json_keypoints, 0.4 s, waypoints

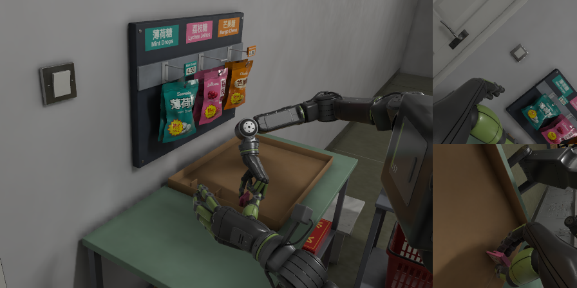R 438 -260 42, 35 36 -86, -91 36 -22, 18, tips 15 29 124, 24 62 126, 6 63 125, -10 40 66, -21 39 59. L 458 129 289, 23 -97 2, -97 -23 -10, 96, tips 15 12 123, 21 -106 124, 4 -106 125, -13 -107 122, -28 -104 102. Base. Camera 395 786 699, 13 -90 -41, -98 -17 6
{"right": {"points": [396.5, -303.1, 146.0, 455.7, -266.5, 46.4, 420.9, -252.7, 38.1], "thumb": [14.8, 29.3, 124.1], "index": [23.9, 62.1, 125.7], "middle": [6.3, 63.3, 125.3], "ring": [-9.7, 40.2, 66.0], "little": [-21.2, 38.8, 59.3]}, "left": {"points": [430.3, 245.4, 287.0, 402.0, 115.2, 283.6, 514.3, 142.2, 295.2], "thumb": [15.0, 12.0, 123.1], "index": [21.1, -105.7, 124.2], "middle": [4.0, -106.2, 125.3], "ring": [-12.6, -106.9, 121.5], "little": [-28.1, -104.4, 102.2]}, "base": [0.0, 0.0, 0.000]}

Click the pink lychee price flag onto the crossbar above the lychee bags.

{"right": {"points": [396.5, -303.1, 146.1, 449.2, -264.0, 44.9, 427.4, -255.4, 39.7], "thumb": [14.8, 35.3, 124.2], "index": [23.9, 53.6, 125.3], "middle": [6.3, 54.9, 125.3], "ring": [-9.8, 40.7, 65.5], "little": [-21.0, 38.8, 59.3]}, "left": {"points": [430.3, 245.4, 287.0, 402.1, 115.2, 283.5, 514.3, 142.2, 295.2]}, "base": [0.0, -0.1, 0.000]}
